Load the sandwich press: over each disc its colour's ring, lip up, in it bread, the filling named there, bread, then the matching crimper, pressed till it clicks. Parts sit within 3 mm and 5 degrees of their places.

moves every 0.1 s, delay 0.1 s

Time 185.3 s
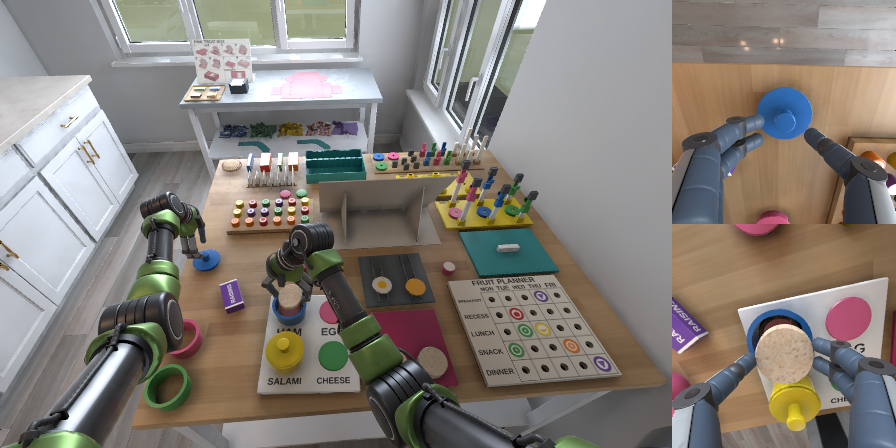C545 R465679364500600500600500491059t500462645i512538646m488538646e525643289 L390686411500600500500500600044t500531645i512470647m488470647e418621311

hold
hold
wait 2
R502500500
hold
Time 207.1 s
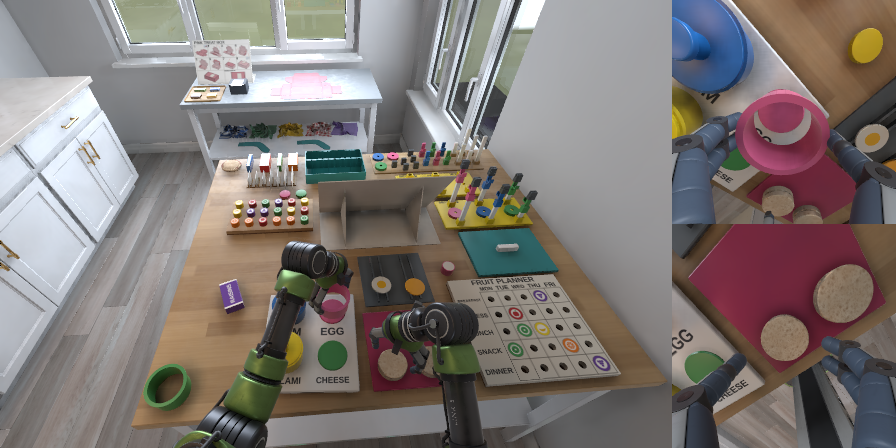C545 R532685327500600501588500452082t500449646i512549647m488549647e551659236 L494684365501600501574498568085t500552646i512450647m488450647e453652274

Lt500494500i500502500m500506500
Lt500496500i500501500m500505500
L499499499t500497500i500501500m500505500
Lt500498500m500504500
Li500500501
Lm500503500
Lt500498500
Lt500496501i500502500m500505501
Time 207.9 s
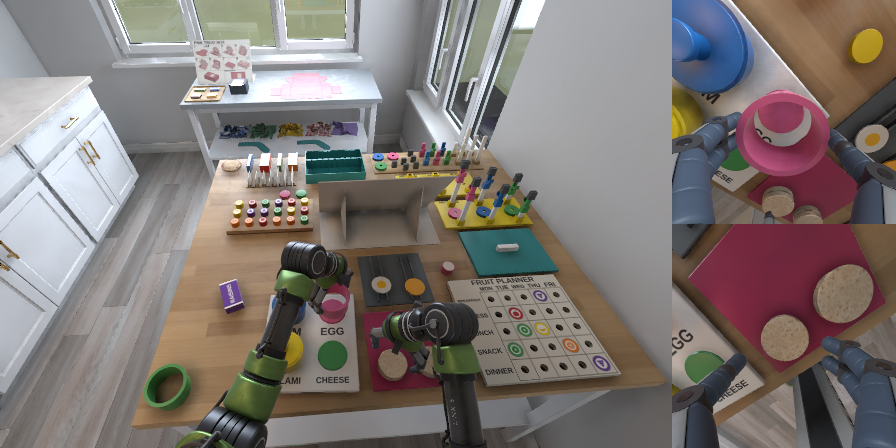C545 R532685327500600501588500452082t500449646i512549647m488549647e551659236 L494684365502600501574498568087t500553645i512449647m488449646e453652274

Lt500492501i500505500m500508501
L499502499t500491500i500506499m500509500
L499507499501500501500t500490500i500506500m500510500
L498513498502500502500i500505500
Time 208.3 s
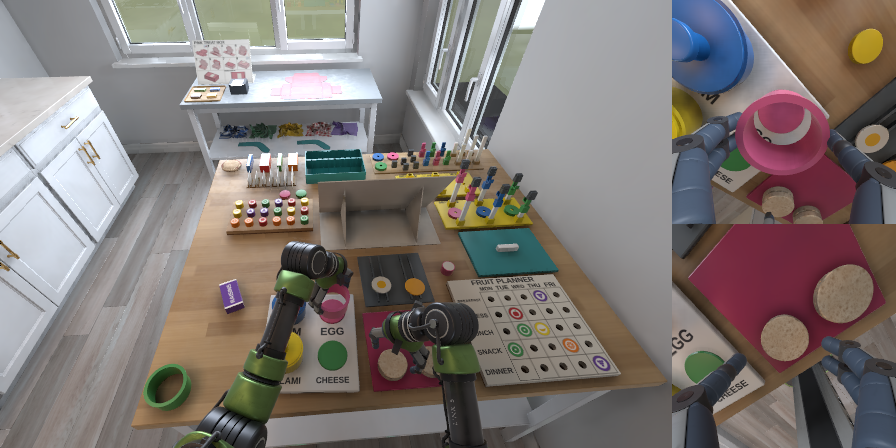C545 R532685327500600501588500452082t500449646i512549647m488549647e551659236 L494684365502600501574498568085t500552646i512450647m488450647e453652274

L499518498502500503500t500493500i500503500m500507500
L499519498502500502500t500495500i500501500m500505500
L499516498t500497500m500504500
L499510499i500500501
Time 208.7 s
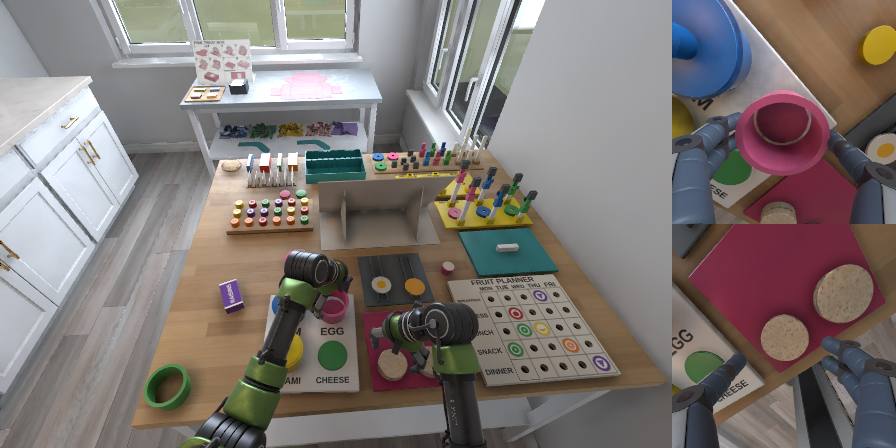C545 R532685327500600501588500452082t500449646i512549647m488549647e551659236 L494690365499600504574499568085t500552645i512450647m488449646e452653272

Lt500498500m500504500
L500501499t500499500i500501500m500502500
Lt500499500m500500501
Lt500501500i500499499m500498500
Lt500503500i500497500m500497500
Lt500504500i500496500m500496500
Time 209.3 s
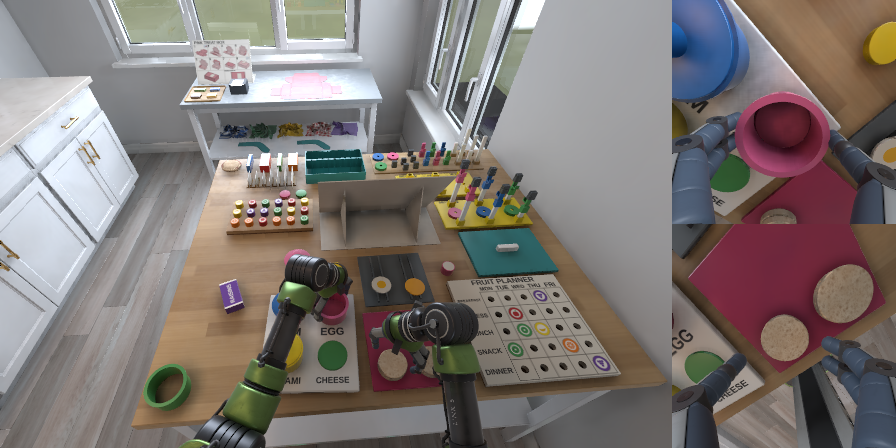C545 R532685327500600501588500452082t500449646i512549647m488549647e551659236 L494693365499600504574498568088t500554645i512449647m488448647e452653271

Lt500507500i500492500m500492500
hold
Lm500496500
hold
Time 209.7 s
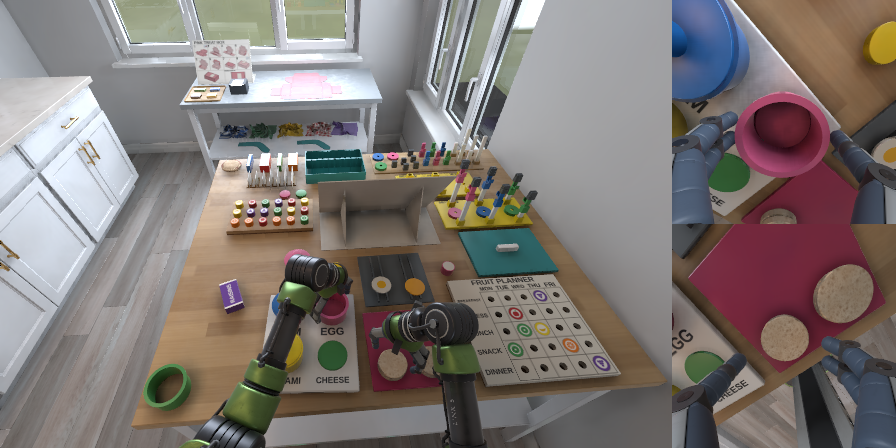C545 R532685327500600501588500452082t500449646i512549647m488549647e551659236 L494693365499600504574498568103t500561645i512441647m488440647e452653271

Li500499500
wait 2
R500505499500501500500 L500493499t500500501m500501500
R501512500499502500500 L498486501
R501521500499503500500 L492480511t500499500
R501527500500504500500 L484479524499500500500t500496500i500503500m500504500
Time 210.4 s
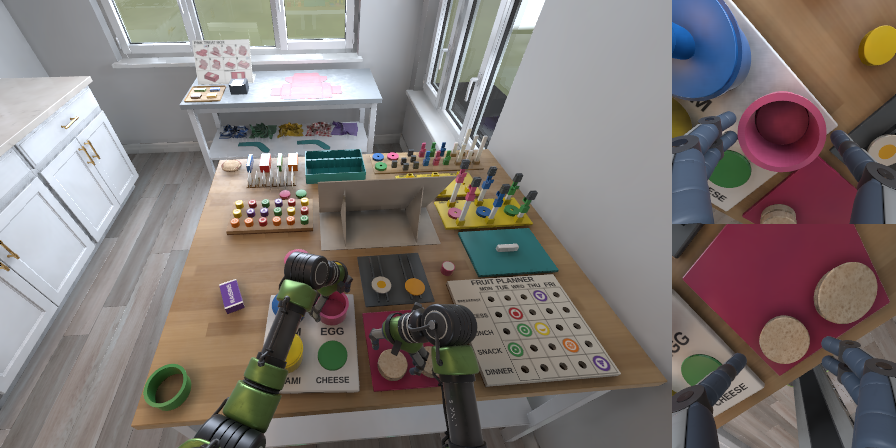C545 R532688327500600500587500450082t500449646i512549647m488549647e551659236 L493690365499600504574498568103t500561646i512440647m488441647e452653272

R500526499 L476484538t500489500i500511500m500512500
R500520499t500504500i500496500m500496500 L470490546t500488500i500511500m500512500
R499511499t500512500i500488500m500488500 L466496552499500499500t500489500i500511500m500512500
R499504499500500500500 L465498554499500499500t500489500i500511500m500512500
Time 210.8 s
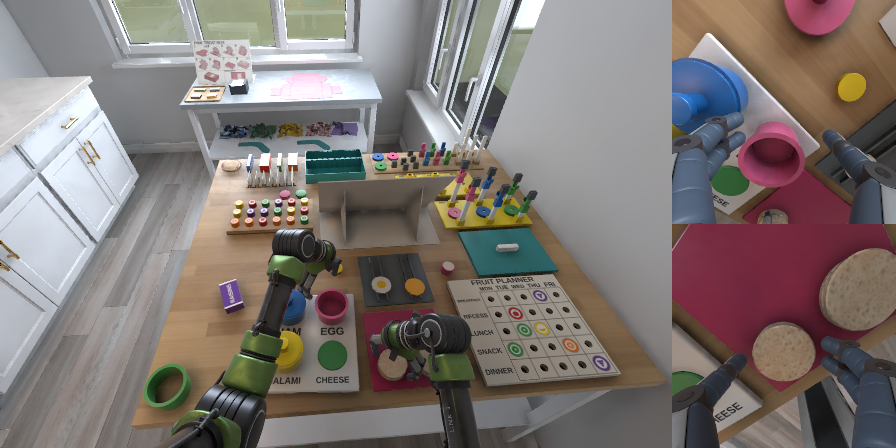C545 R533697327500600500585500448079t500451646i512547647m488548647e551659233 L485685379499600503574499568082t500550646i512450647m488452647e452648282

Rt500512500i500488500m500488500 L465498553499500499500t500488500i500511500m500512500
R500499499t500501500i500499500m500499500 L466498552t500488500i500512500m500512500
Rt500504499i500498499m500498499 L468499549500500500500t500489500i500512500m500506500
Rt500505499i500498499m500498499 L471501544499500500500t500495500i500505500m500505500
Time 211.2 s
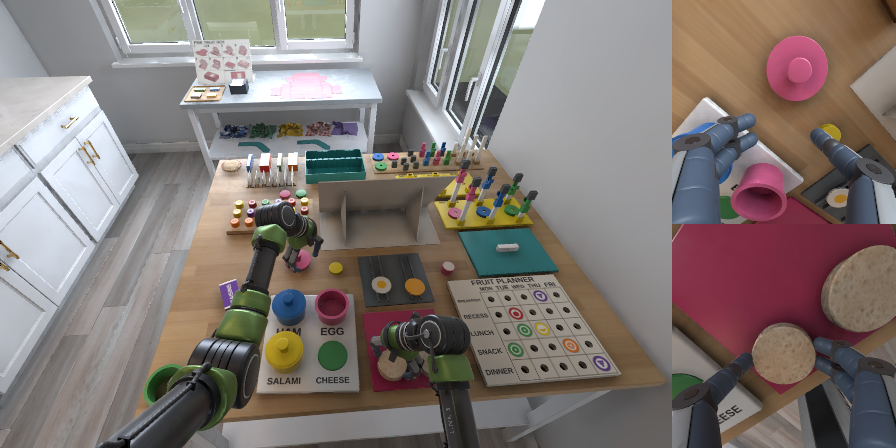C545 R533697327500600500585500448066t500458646i512540647m488541647e551659233 L472685399500600501574500568055t500536646i512463647m488465647e449637299

Rt500506499i500496499m500496499 L478502532t500496500i500505500m500504500
Ri500495500m500495500 L486503520t500496499i500503499
L493502509t500499500i500503500
Rm500495500
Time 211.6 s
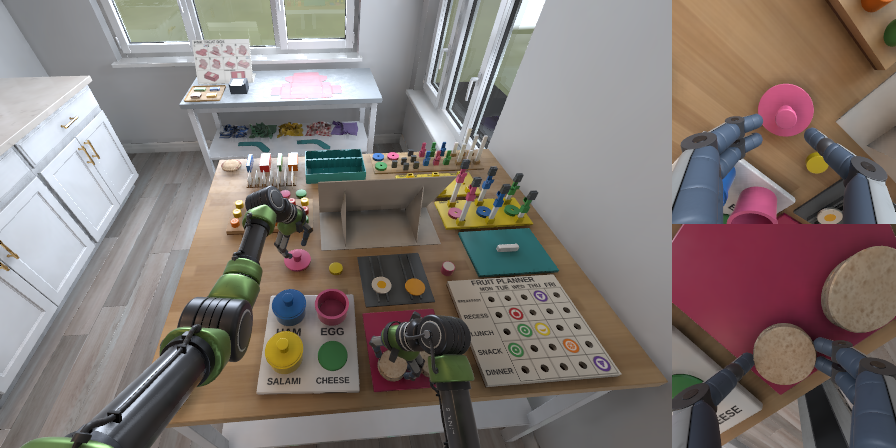C545 R533697327500600500585500448063t500459645i512540646m488540646e552659232 L465686410500600499574501567044t500530645i512469647m488469647e446624312

Rt500505500 Lt500501500
hold
L500500499
hold
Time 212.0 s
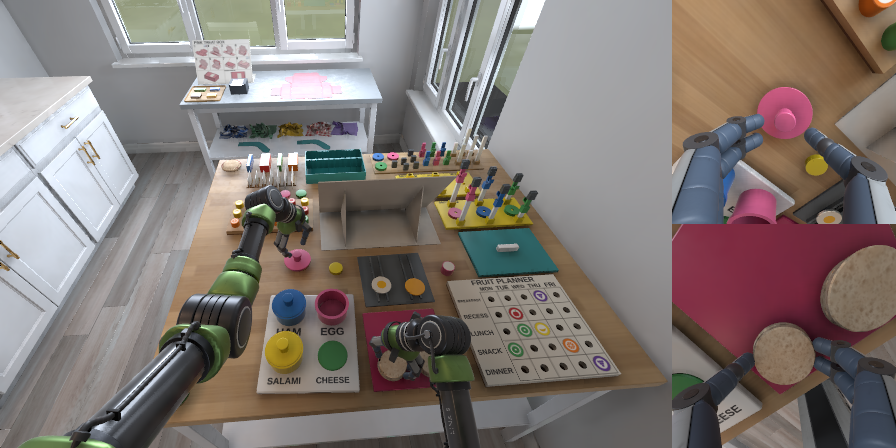C545 R533697327500600500585500448062t500460645i512539647m488540646e551659233 L465686411500600500574500567044t500531645i512470647m488470647e446623313

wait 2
Rt500505500i500495500m500495500
R499500499
R498500499
hold
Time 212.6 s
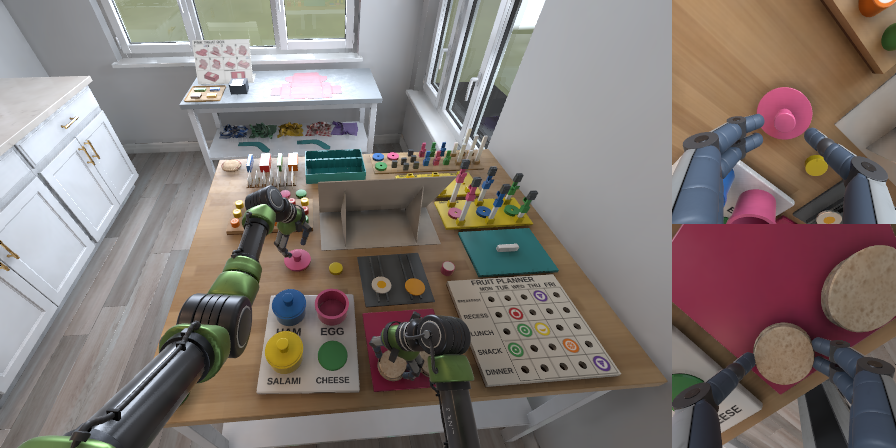C545 R533697327500600500585500448060t500461646i512538647m488538647e551659233 L465686411500600500574500567044t500531645i512470647m488470647e446623313

R499499499
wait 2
R500494499
R500487500
R496476503500499500500
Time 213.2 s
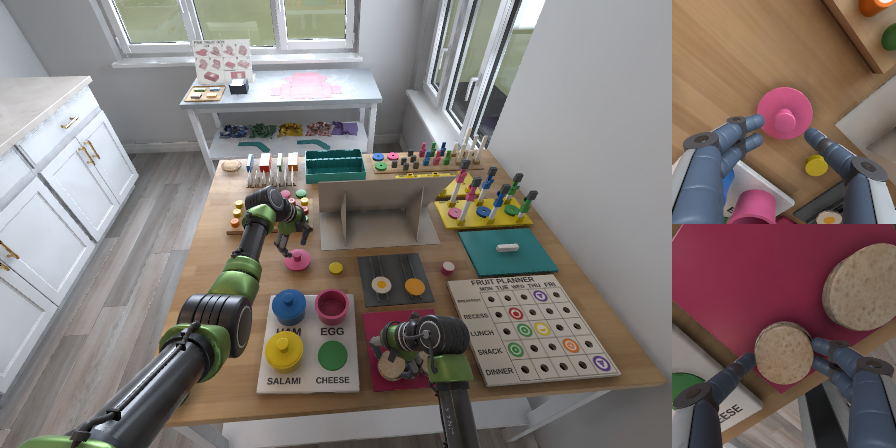C545 R532697327500600500585500448059t500461646i512537647m488538647e552659233 L465686411500600500574500567044t500531645i512470647m488470647e446623313

R491469508500498500500
R481468517500497500500t500506499i500495499m500496499
R472472526500495500500
R464480533500493500500
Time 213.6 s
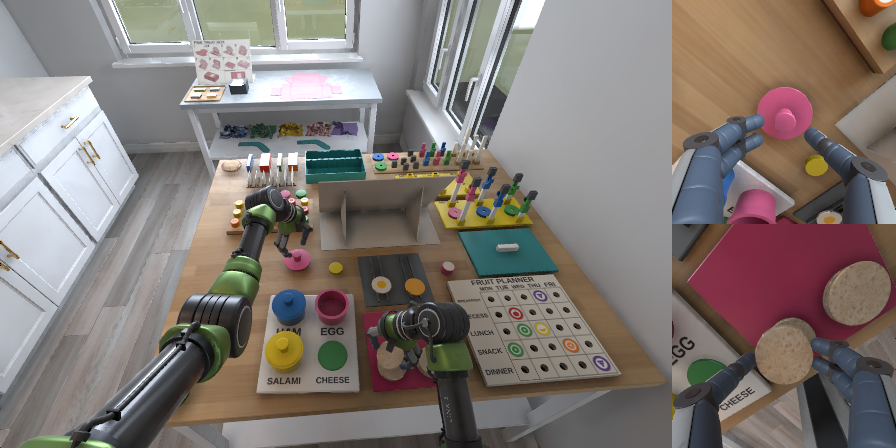C545 R529687330500600500586500450059t500462646i512537647m488538647e551659239 L465686411500600500574500567044t500531645i512470647m488470647e446623313

R460486537500492500500
R458490538500492500500
R457492539500492500500
R457493539500492500500
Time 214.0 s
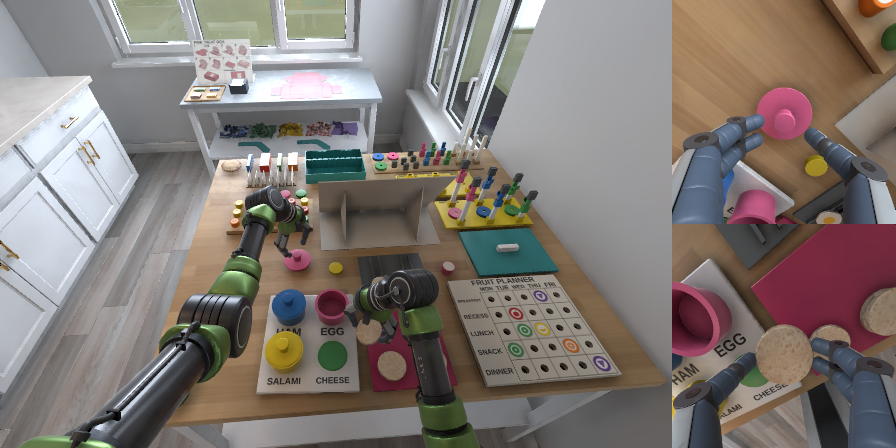C545 R515681343500600500591499458057t500462645i512537646m488537646e548658257 L465686411500600500574500567044t500531645i512470647m488470647e446623313

R458494538501493501500
R461494535501493501500
R466495531501494501500
R475495523501495500500
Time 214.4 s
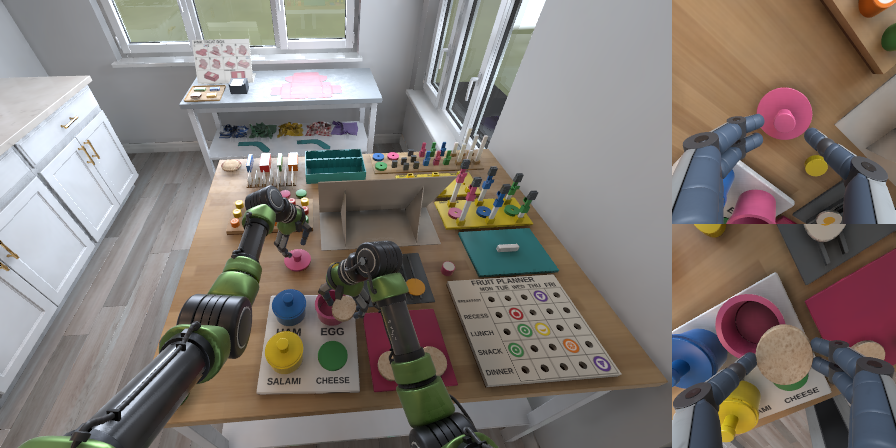C545 R500679357500600499594499466057t500463645i512537646m488537646e541654274 L465686411500600500574500567044t500531645i512470647m488470647e446623313

R484497515
R492498507
R497499502500499501500
hold
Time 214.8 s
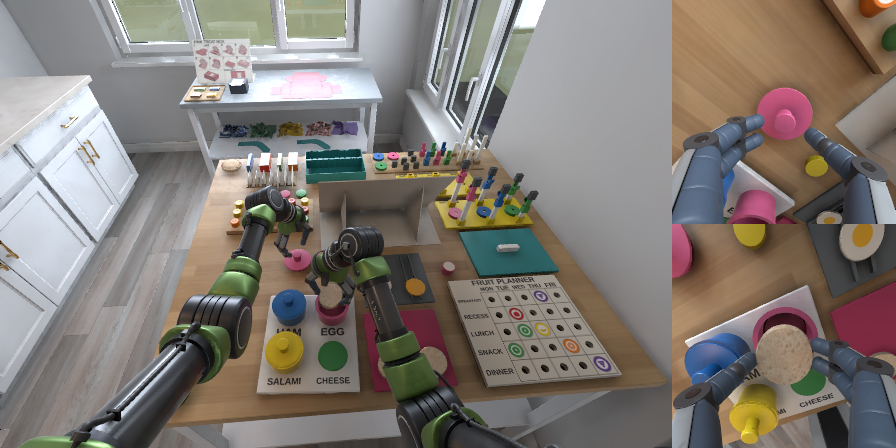C545 R493678364501600500596499471057t500463645i512537646m488537646e538650281 L465686411500600500574500567044t500531645i512470647m488470647e446624312

hold
hold
hold
R501503499
R502508499
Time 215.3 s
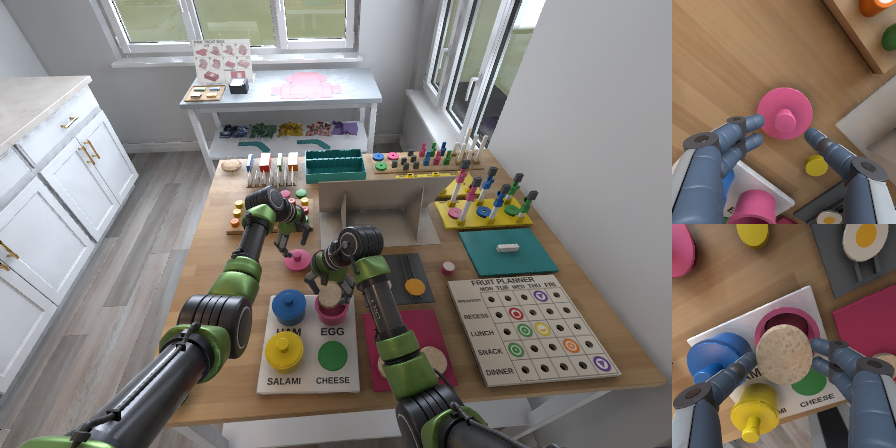C545 R493678364500600500596500471057t500463645i512536646m488537646e537650282 L465686411500600500574500567044t500531645i512470647m488470647e446624313

R503514500
R504518500
R503516500
R502512500
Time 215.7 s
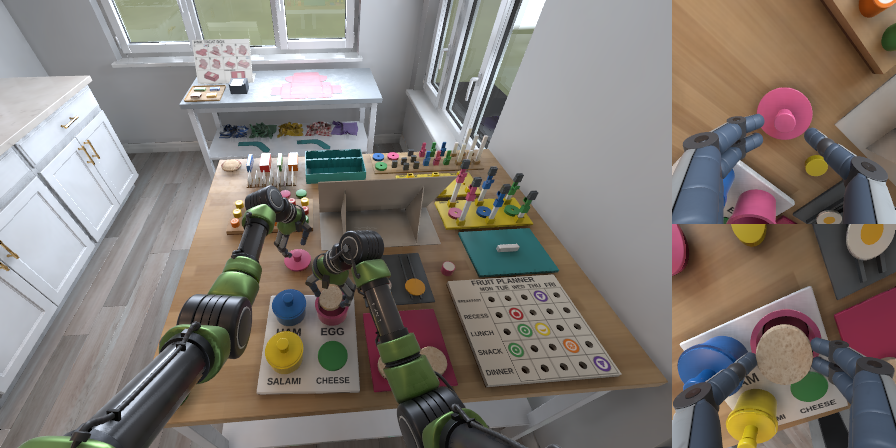C545 R494683364500600499596500471057t500463645i512536646m488537646e538651281 L465686411500600500574500567044t500531645i512470647m488470647e446624313

R501506499
Rt500503500i500497500m500497500
R500500499t500501500i500499500m500499500
Rt500499500i500501500m500501500
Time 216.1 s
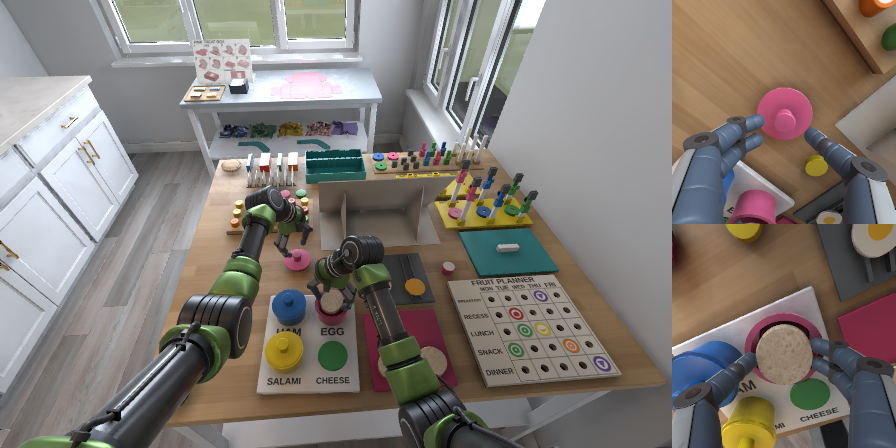C545 R494686365500600500596500471058t500462645i512537646m488537646e539651280 L465686411500600500574500567044t500531645i512470647m488470647e446624313

Rt500498500i500502500m500502500
Rt500497500i500504500m500504500
Rt500496500i500505500m500505500
Rt500488500i500512500m500512500
Rt500486500i500514500m500513500
hold
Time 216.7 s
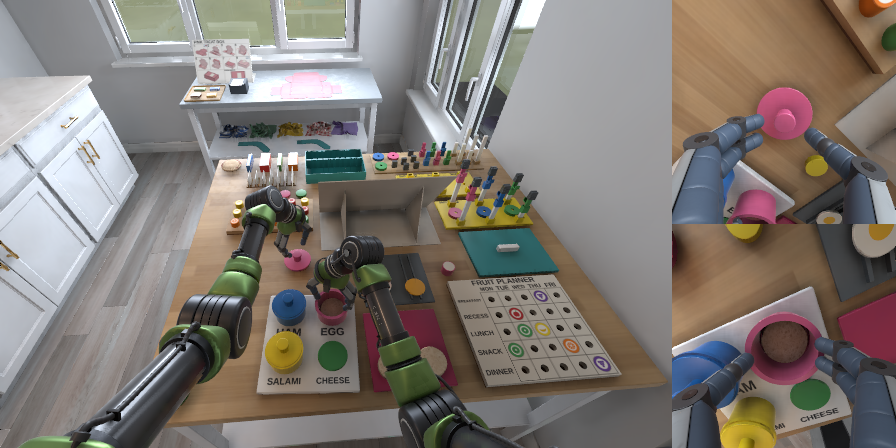C545 R494686365500600500596500471070t500456645i512543647m488544646e539651280 L465686411500600500574500567044t500531645i512470647m488470647e446624313

hold
Rm500502500
hold
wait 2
R502494499i500499500
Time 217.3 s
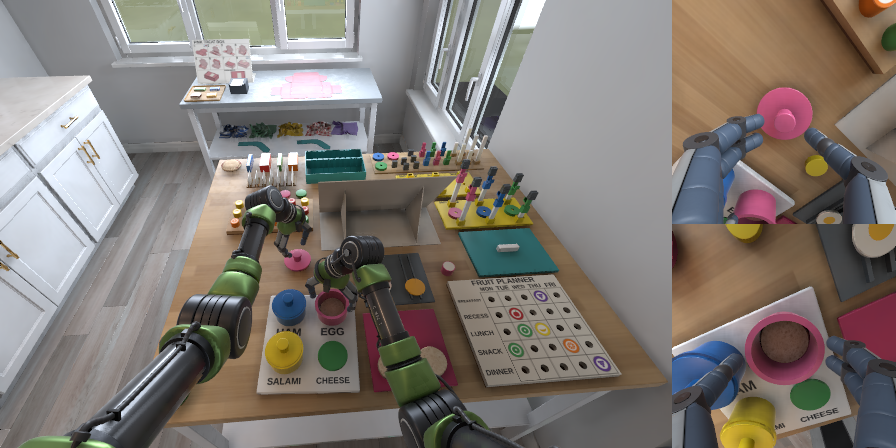C545 R494686365500600500596500471091t500445645i512554647m488554646e539651280 L465686411500600500574500567044t500531645i512470647m488470647e446624313

R505489502m500499500
R518486509
R531488517t500505500i500496500m500495500
R544491523t500507500
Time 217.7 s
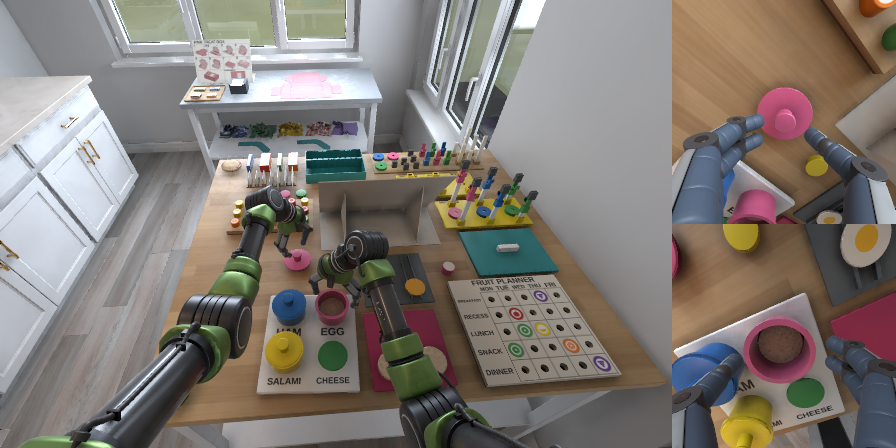C545 R498683367500600500596500471090t500446645i512553647m488553646e539651281 L465686411500600500574500567044t500531645i512470647m488470647e446624313

R550495527t500505500
R554498528t500503500i500497500m500497500
R553500529501500499500t500505500i500495500m500494500
R550504526t500505500i500495500
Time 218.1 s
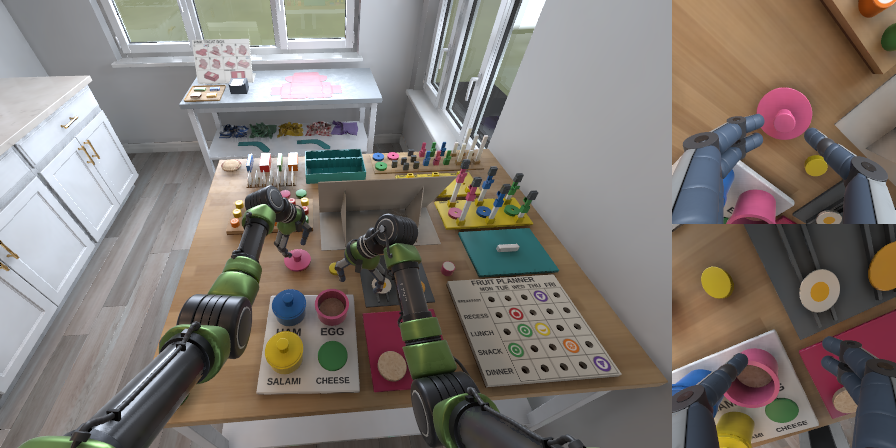C545 R513682375500600500596500471081t500451645i512550646m488549646e544648288 L465686411500600500574500567044t500531645i512470647m488470647e446624313

R543506523i500495500m500495500
R531509516t500503500i500497500
R519510509t500506500i500495500m500495500
R508507503t500501500i500498500m500499500
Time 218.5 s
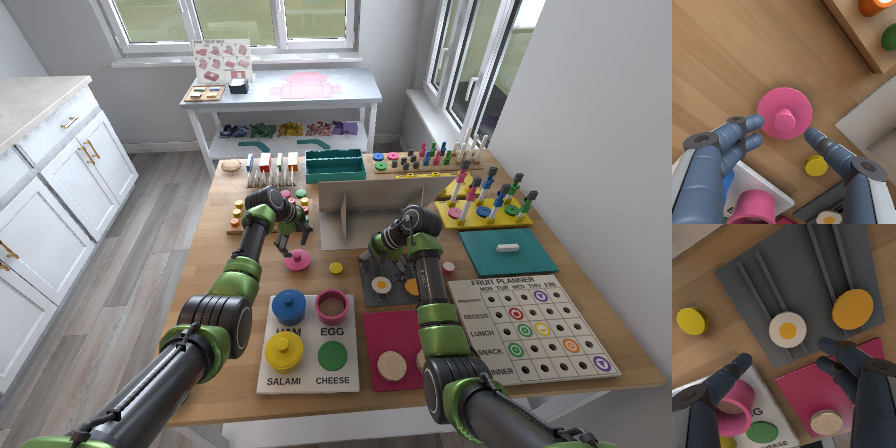C545 R530684385500600500596500471069t500457645i512544646m488543646e549645294 L465686411500600500574500567044t500531645i512470647m488470647e446624312

Rt500499500
hold
R500499499m500501500
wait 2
R500503500
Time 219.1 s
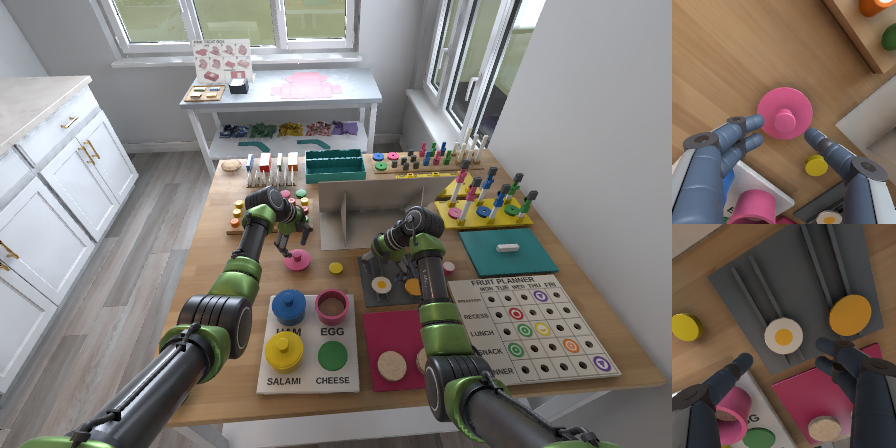C545 R532686385501600500596499471068t500457645i512542646m488542646e550645294 L465686411500600500574500567044t500531645i512470647m488470647e446624312

R500508500
R500516501500500501500
R500523501
R500526501
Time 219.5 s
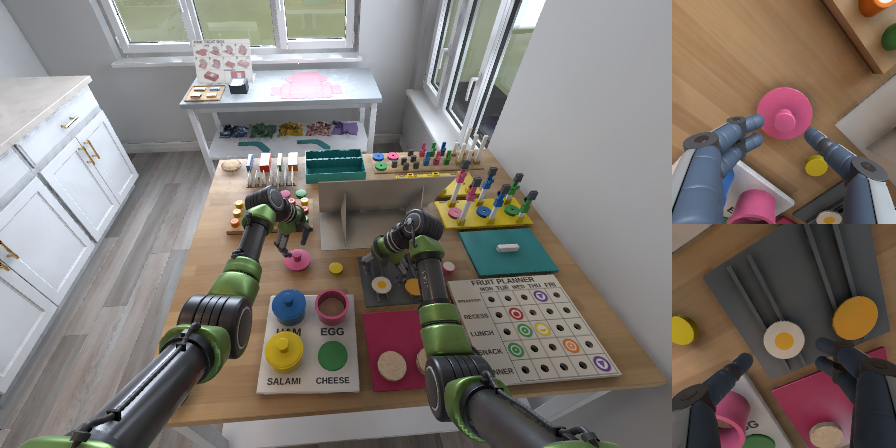C545 R532690386500600500596500471068t500457645i512542646m488542646e550644294 L465686411500600500574500567044t500531645i512470647m488470647e446624312

R500525500
R500519499
R500513499
R500507499
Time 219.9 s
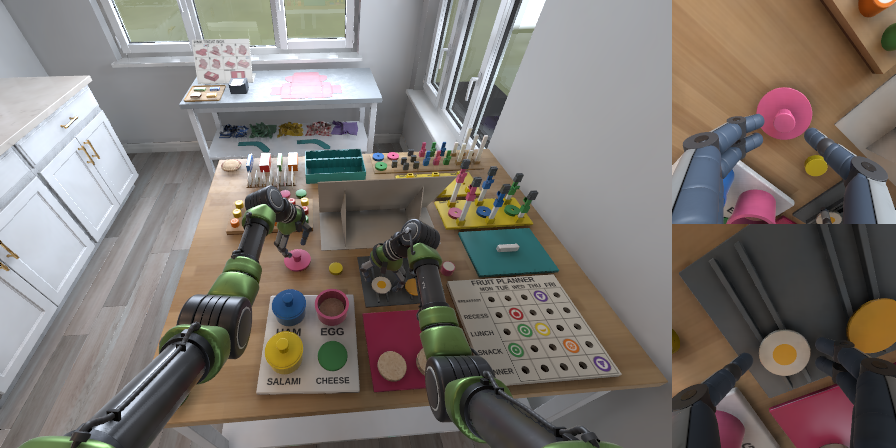C545 R532698386500600500596500471068t500457645i512542646m488542646e550645294 L465686411500600500574500567044t500531645i512470647m488470647e446624312

hold
hold
Rt500504500i500496500m500496500
Rt500512500i500488500m500488500
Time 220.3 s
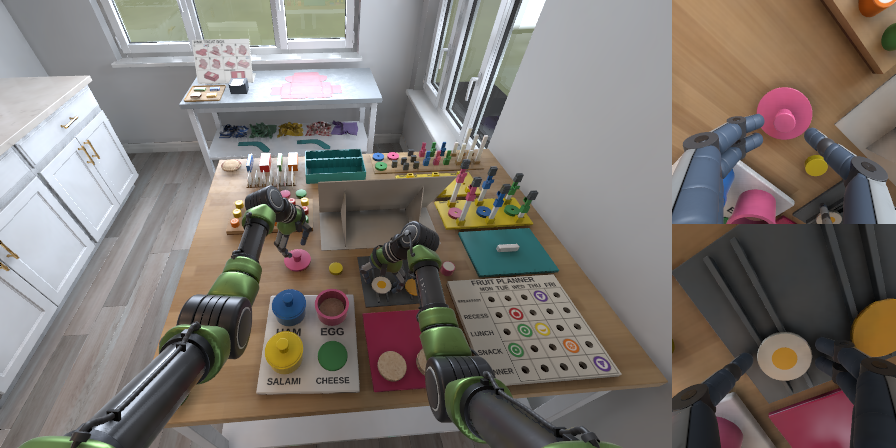C545 R532700386500600500596500471068t500457645i512542646m488542646e550645294 L465686411500600500574500567044t500531645i512470647m488470647e446624312

Rt500512500i500488500m500488500
Rt500512500i500488500m500488500
Rt500502500i500500499m500499500
Rt500504499i500499499m500498499
hold
Rt500505499i500496500m500495499
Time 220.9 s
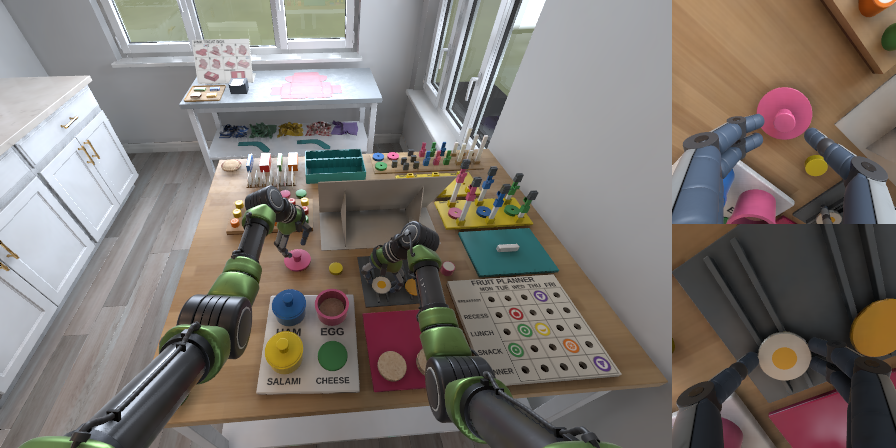C545 R532700386500600500596500471054t500464646i512535646m488536647e550645294 L465686411500600500574500567044t500531645i512470647m488470647e446624312

hold
hold
R500494499
R499487498
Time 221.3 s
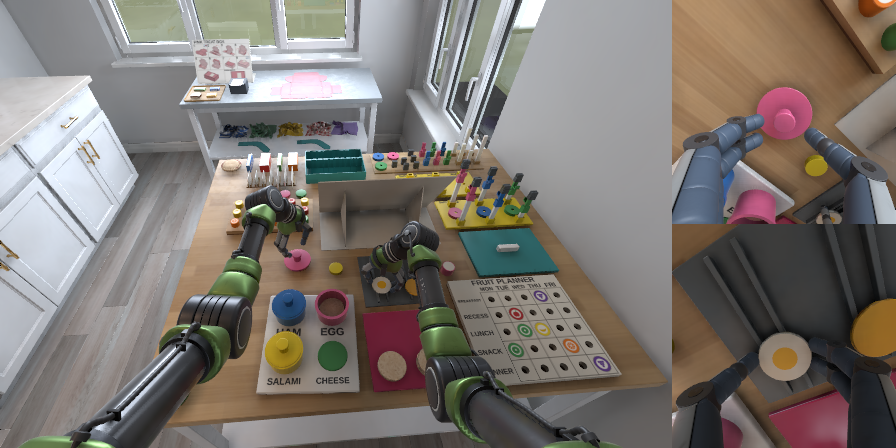C545 R532700386500600500596500471053t500465645i512535647m488535646e550645294 L465686411500600500574500567044t500531645i512470647m488470647e446624312

R494477496
R486470491
R475469485
R465472479
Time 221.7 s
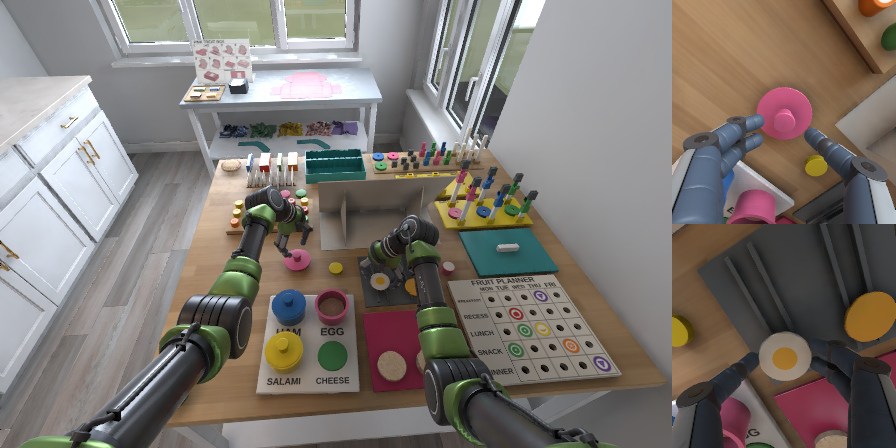C545 R529692385500600500596500471053t500465645i512535647m488535646e549645293 L465686411500600500574500567044t500531645i512470647m488470647e446624312

R457477474
R453481472
R451484471
R451486471
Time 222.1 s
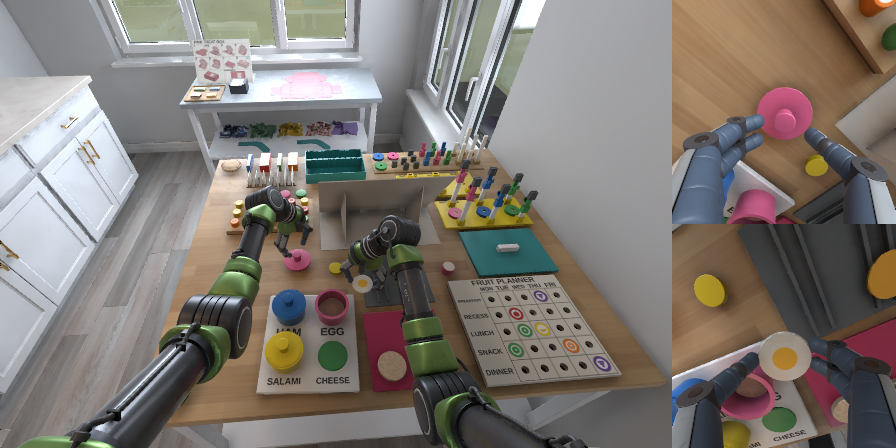C545 R513684376500600501596500471053t500465645i512535647m488535646e545648288 L465686411500600500574500567044t500531645i512470647m488470647e446624313

R455488473
R461489476
R471491482
R481494487
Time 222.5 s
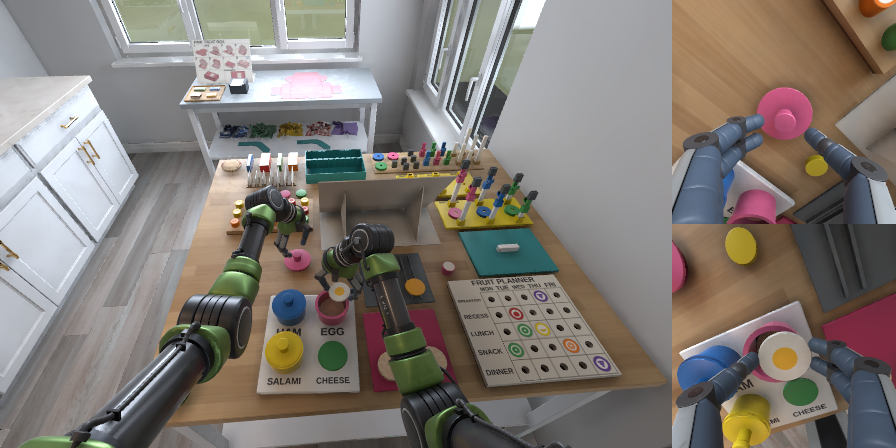C545 R498679367500600501596500471053t500465645i512535647m488535646e539650283 L465686411500600500574500567044t500531645i512470647m488470647e446624313

R490497493
hold
hold
hold
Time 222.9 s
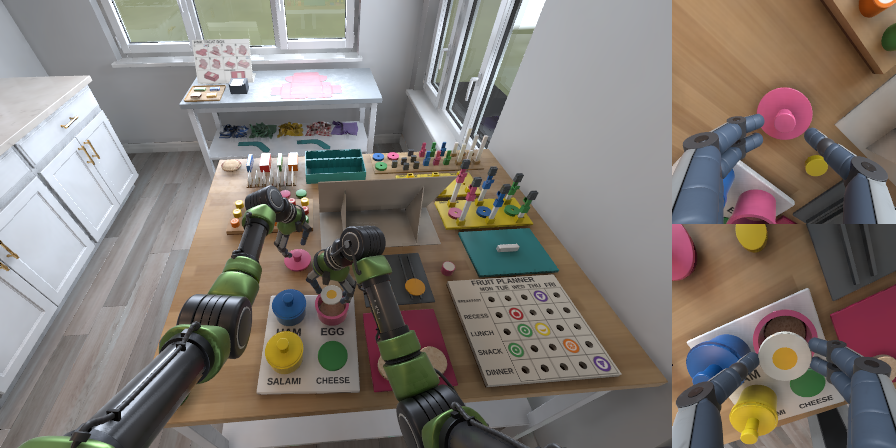C545 R494678365500600500596500471053t500465645i512535647m488535646e538650282 L465686411500600500574500567044t500531645i512470647m488470647e446623313

R501504499
R501509499
R501515499
R501518499
R501516499
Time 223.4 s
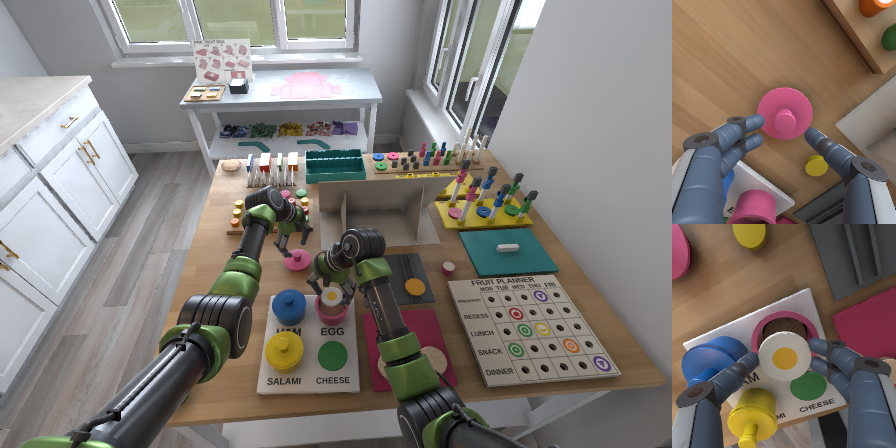C545 R494681365500600500596500471053t500465645i512535647m488535646e538651281 L465686411500600500574500567044t500531645i512470647m488470647e446624313

R501512499
R500506499
R500503499t500504500i500497500m500497500
Rt500501500i500499500m500499500
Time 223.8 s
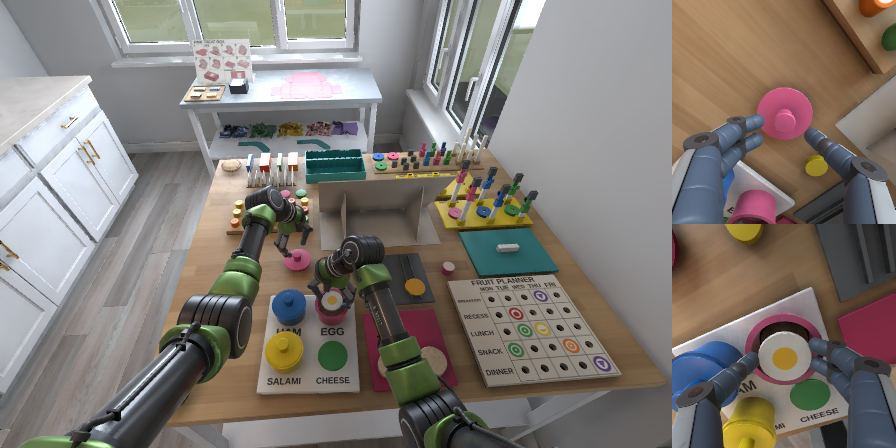C545 R494686365500600500596500471053t500465645i512535647m488535646e539651280 L465686411500600500574500567044t500531645i512470647m488470647e446624313

Rt500499500i500501500m500501500
Rt500498500i500502500m500502500
Rt500497500i500504500m500503500
Rt500496500i500505500m500505500
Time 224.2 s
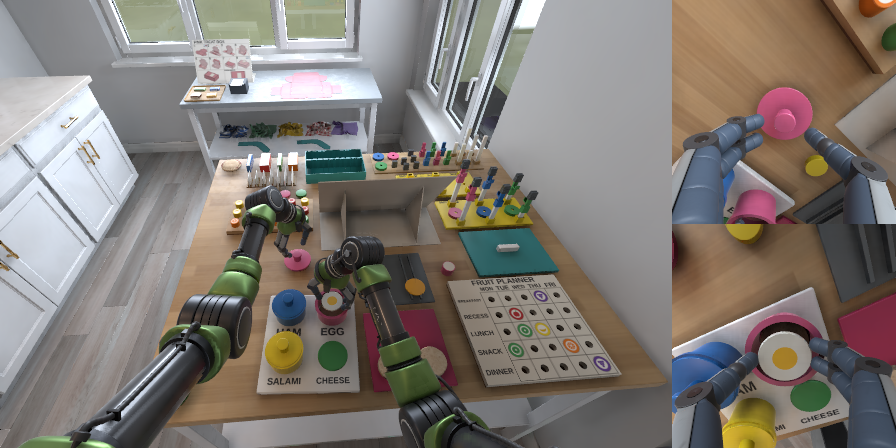C545 R494687365500600500596500471057t500463646i512536647m488537647e539651280 L465686411500600500574500567044t500531645i512470647m488470647e446624313

Rt500488500i500512500m500512500
Rt500489500
Rm500507500
hold
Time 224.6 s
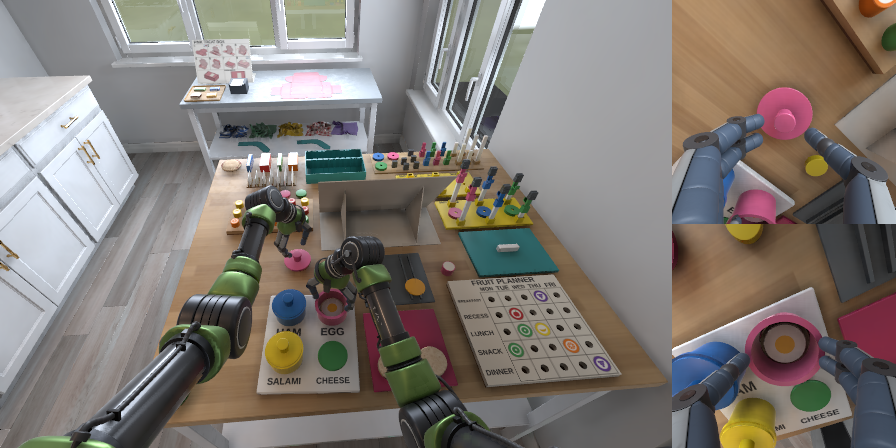C545 R494687365500600500596500471078t500452646i512547647m488547647e539651280 L465686411500600500574500567044t500531645i512470647m488470647e446624313

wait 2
R501494498
R504488495500501500500
R515486485500504500500
R526488473500507500500t500499500i500501500m500501500
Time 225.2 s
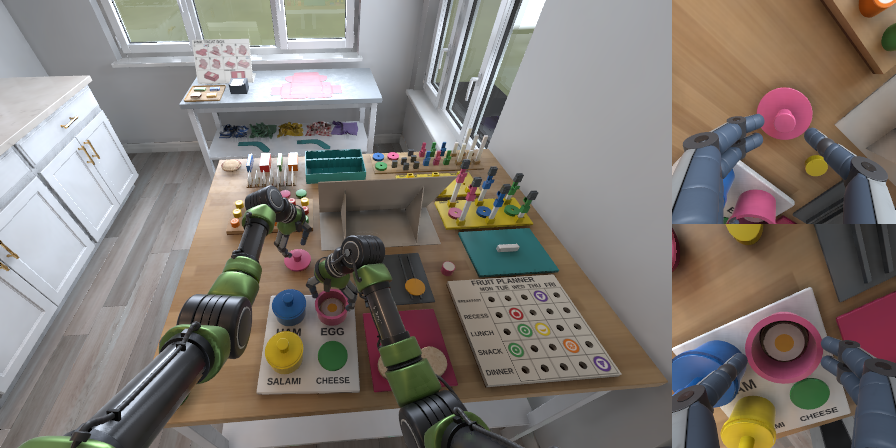C545 R494685364500600500596500471081t500451646i512548647m488548647e539651279 L465686411500600500574500567044t500531645i512470647m488470647e446624313

R536492463500510500500
R541495458500511500500
R544498456499512499500
R544499456499512499500
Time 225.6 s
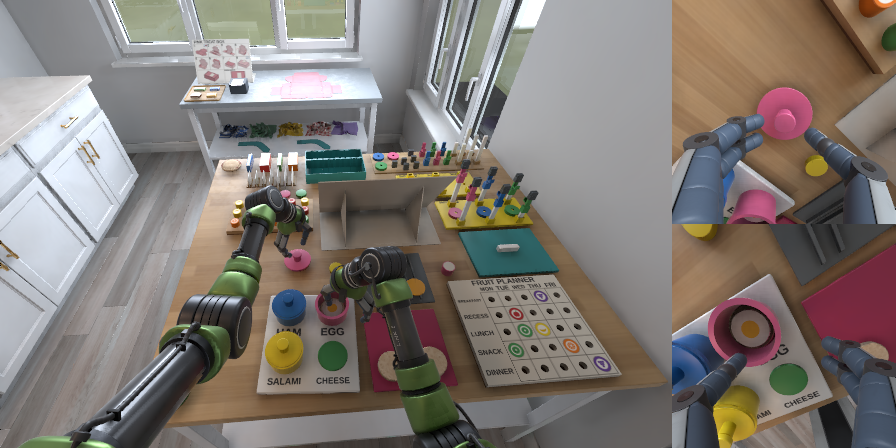C545 R506682353499600501592501461082t500450646i512549647m488549647e544656267 L465686411500600500574500567044t500531645i512470647m488470647e446624313

R544500456499512499500
R543501457499512500500
R540504459500511500500
R535507464500510499500
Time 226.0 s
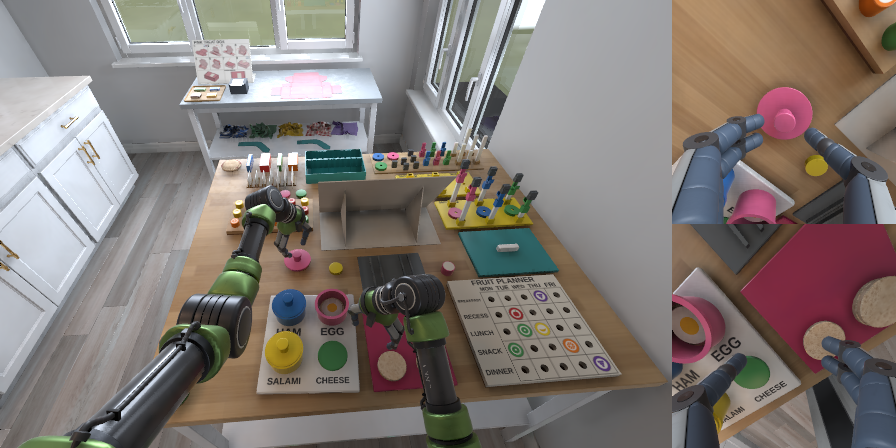C545 R522682337500600500585500447082t500450646i512549647m488549647e550659249 L465686411500600500574500567044t500531645i512470647m488470647e446623313

R525509473500507499500
R515509484
R506507493
R502503497
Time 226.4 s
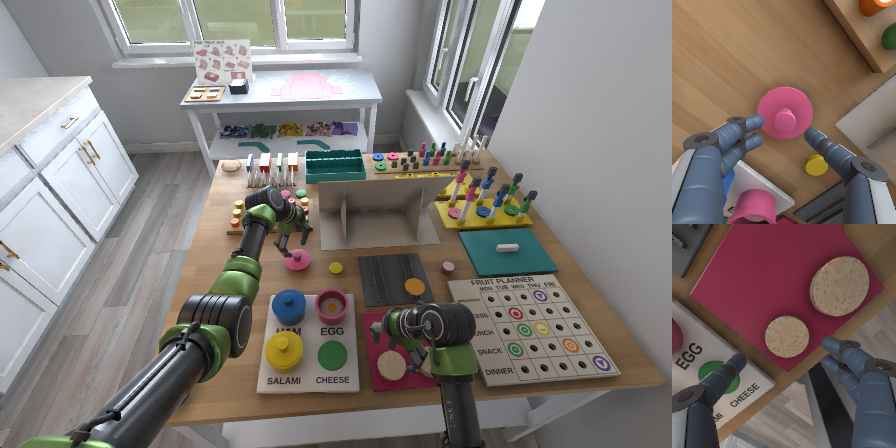C545 R532685327500600500579500439082t500450646i512549647m488549647e551659235 L465686411500600500574500567044t500531645i512470647m488470647e446623313

hold
hold
hold
R500504499500501500500
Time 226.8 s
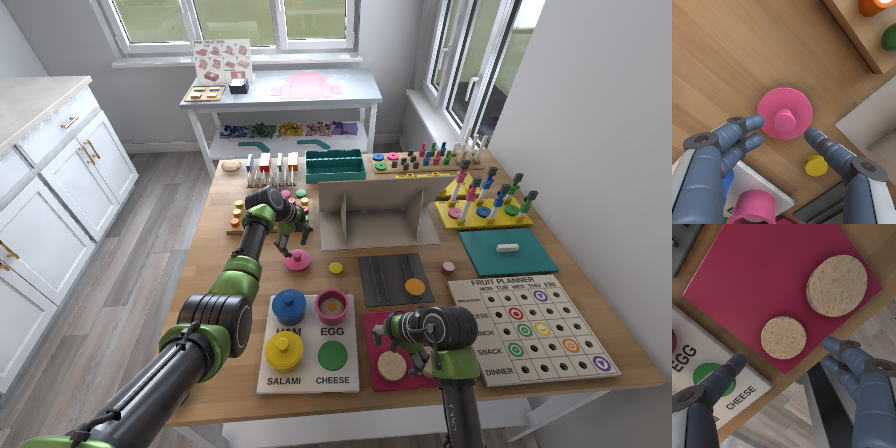C545 R533686327500600500579500439082t500450646i512549647m488549647e552659234 L465686411500600500574500567044t500531645i512470647m488470647e446623313

R499509499
R499517499
R499522499
R499526499
